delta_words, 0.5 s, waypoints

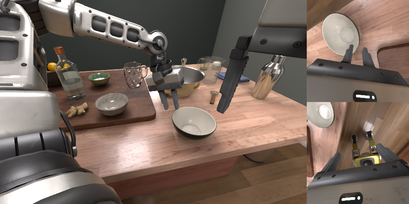R 144 99 103, 0 100 0, 72 0 -70, 110. L 64 256 359, 28 95 -11, -88 30 36, 28. Camera 359, 0 56 83, 100 0 0

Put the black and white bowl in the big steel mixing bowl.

R right 0 L right 10 down 38 near 6 cw 1 tipleft 1
